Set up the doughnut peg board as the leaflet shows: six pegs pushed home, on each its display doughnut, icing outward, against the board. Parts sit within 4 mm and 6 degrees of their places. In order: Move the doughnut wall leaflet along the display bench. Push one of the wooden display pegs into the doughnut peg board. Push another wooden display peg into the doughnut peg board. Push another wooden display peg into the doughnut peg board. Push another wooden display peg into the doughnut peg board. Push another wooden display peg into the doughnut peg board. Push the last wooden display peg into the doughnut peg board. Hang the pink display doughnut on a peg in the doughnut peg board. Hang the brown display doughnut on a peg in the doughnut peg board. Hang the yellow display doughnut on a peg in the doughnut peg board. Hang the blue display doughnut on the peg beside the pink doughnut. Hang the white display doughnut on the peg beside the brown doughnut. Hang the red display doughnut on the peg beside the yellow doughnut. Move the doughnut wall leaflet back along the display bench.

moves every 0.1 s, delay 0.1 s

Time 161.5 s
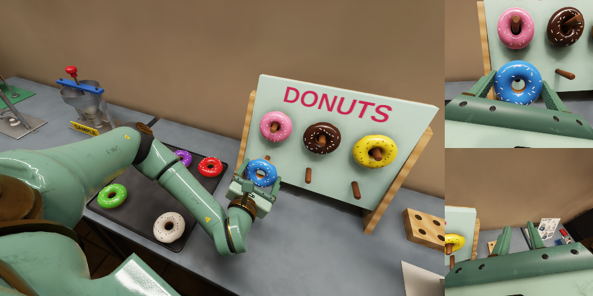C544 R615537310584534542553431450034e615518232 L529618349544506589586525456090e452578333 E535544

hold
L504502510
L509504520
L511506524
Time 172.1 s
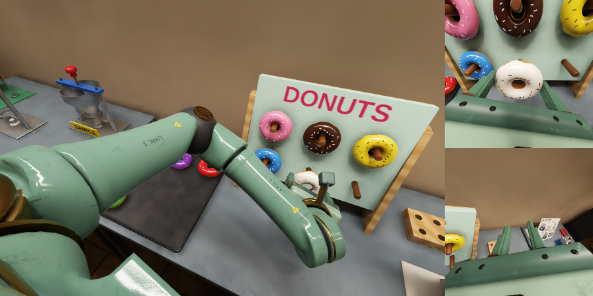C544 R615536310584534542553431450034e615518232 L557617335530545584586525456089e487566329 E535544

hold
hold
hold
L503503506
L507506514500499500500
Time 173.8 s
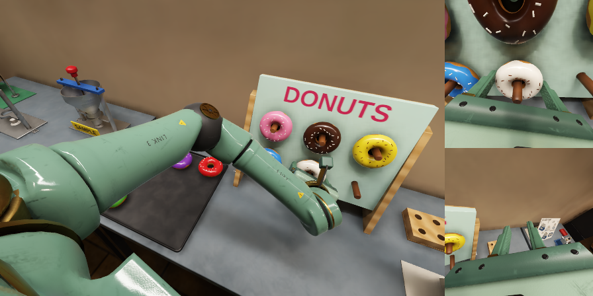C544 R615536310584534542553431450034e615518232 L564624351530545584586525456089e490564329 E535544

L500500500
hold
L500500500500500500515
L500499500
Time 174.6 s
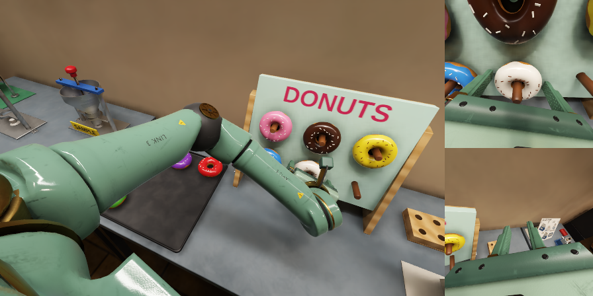C544 R615536310584534542553431450034e615518232 L564623350530545584586525456104e489564328 E535544

L489493477e496500502
L485492472499500500500e495502502
L480493473497500501500e491503504
L470498480492499503500e481501510
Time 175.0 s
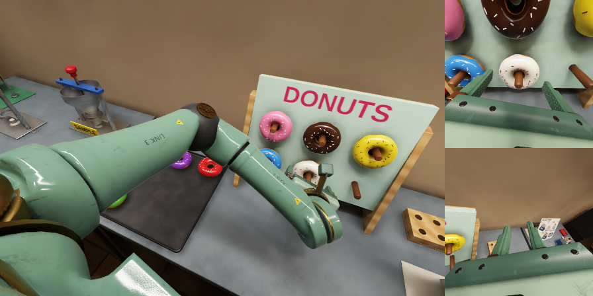C544 R615536310584534542553431450034e615518232 L560621342530546584586525455104e488564329 E535544

L462503489488499504500e471496515
L456506499484499505500e462490518
L453508507482498507500e455486519
L454509514482498507500e451484517
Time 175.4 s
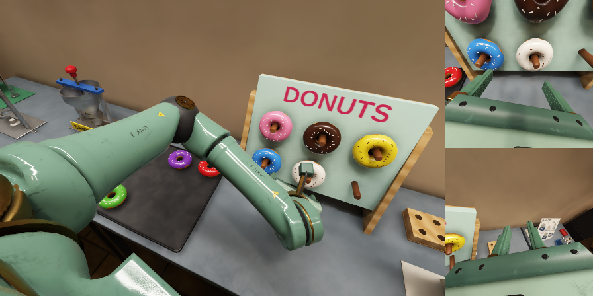C544 R615536310584534542553431450034e615518232 L545622337527560575585521452104e476563335 E535544

L456509519482499507500
L456508523481499507500
L455506525481499507500
L454504526481499507500
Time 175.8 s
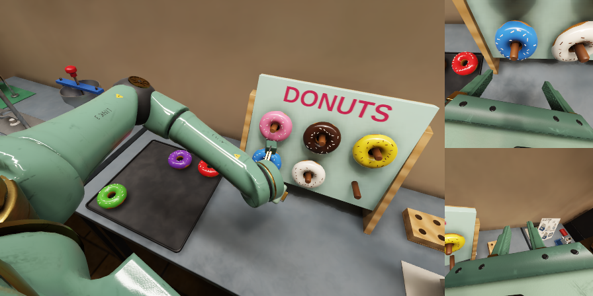C544 R615536310584534542553431450034e615518232 L526626344519580556584517448104e454556341 E535544

L454501528481499506500
L456501530481499506500
L458501534481500506500
L462504539482500506500
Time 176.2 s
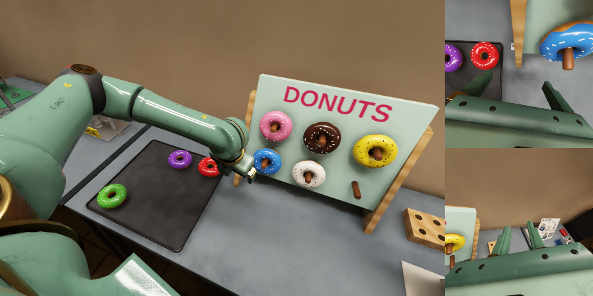C544 R615536310584534542553431450034e615518232 L505627358510595529583508445104e431550339 E535544

L468507542484499506500e499496500
L476511540486499505500
L482513536488499504500
L487514525492499503500
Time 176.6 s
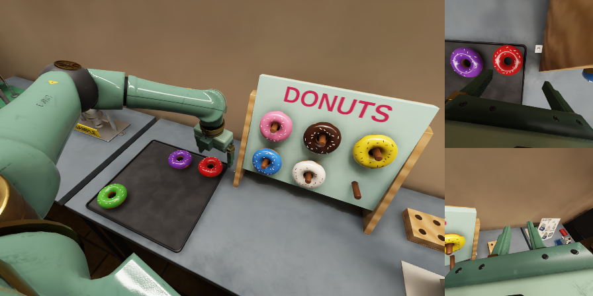C544 R615536310584534542553431450034e615518232 L492631375502600505584501445104e433551339 E535544

L493514514497500502500
L497509506
L499504501500500500500
L500501500
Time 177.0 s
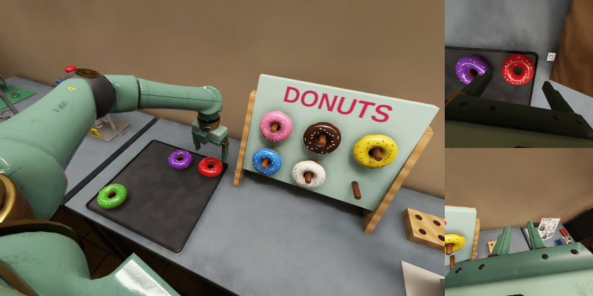C544 R615536310584534542553431450034e615518232 L490636380500600500584500446104e437553340 E535544

hold
hold
hold
L498512499
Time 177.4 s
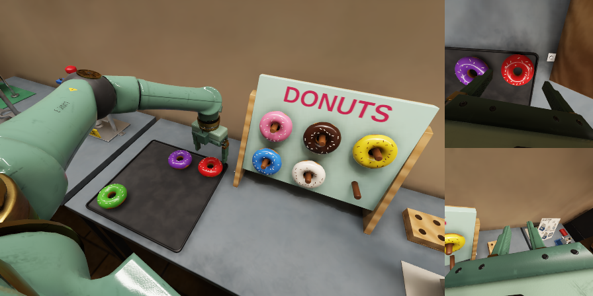C544 R615536310584534542553431450034e615518232 L490636381501600500584499446104e437554340 E535544

L498525499501500501500
L498531499
L500528499
L500524499
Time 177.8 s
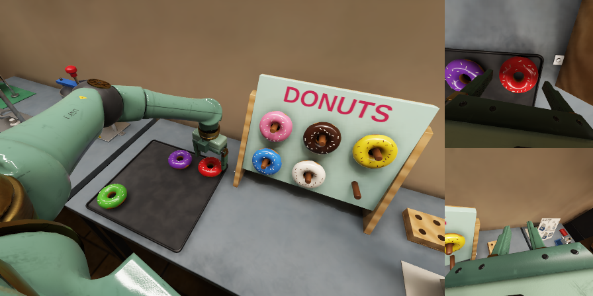C544 R615536310584534542553431450034e615518232 L489646380499600500584501446104e439558339 E535544

L500519500
L500511500
hold
hold
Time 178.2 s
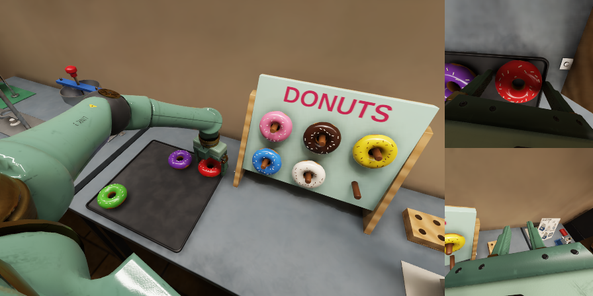C544 R615536310584534542553431450034e615518232 L489653380500600500584500446104e442563339 E535544

L500501499500500500479
hold
hold
hold
L499499500
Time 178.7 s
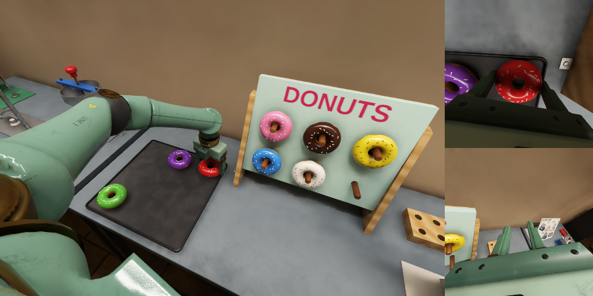C544 R615536310584534542553431450034e615518232 L489653380500600500584500446089e442563339 E535544

L499491499501500500494
L500481497
L503475487503500499500
L506476474505499498500
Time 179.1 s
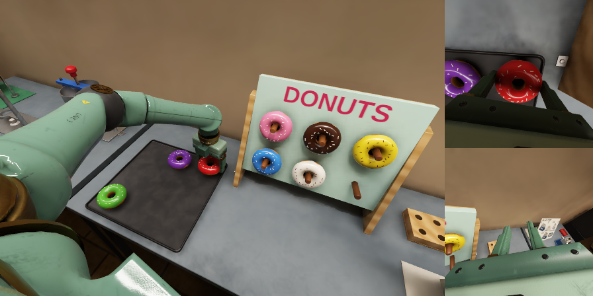C544 R615536310584534542553431450034e615518232 L489648379500600502584501446089e439560339 E535544

L510479462508499496500e475482498
L514482456510499495500
L520485453511498494500
L526487455512498494500
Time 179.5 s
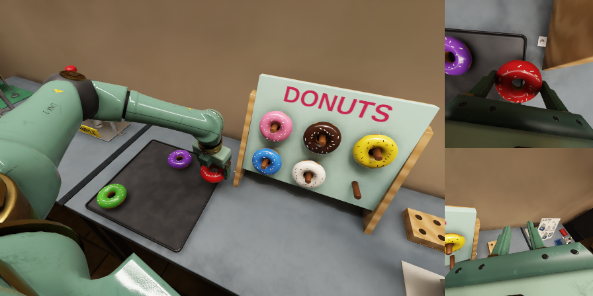C544 R615536310584534542553431450034e615518232 L496639361507598518585503448089e429553338 E535544

L533490459513499493500
L539492463514499492500
L544493468514498492500
L548493472514498492500
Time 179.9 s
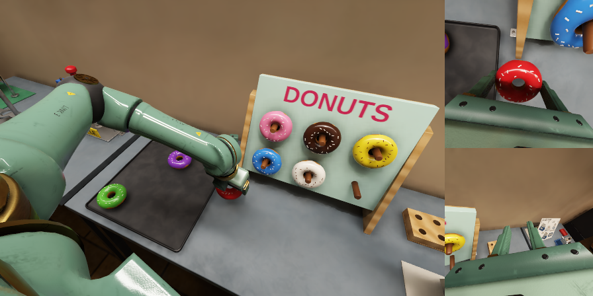C544 R615536310584534542553431450034e615518232 L509635346515593535586505450089e434555339 E535544

L550494474514498491500e552516501
L551493477515499491500e554516497
L551491477515499491500e555518491
L550488477515498491500e554519486
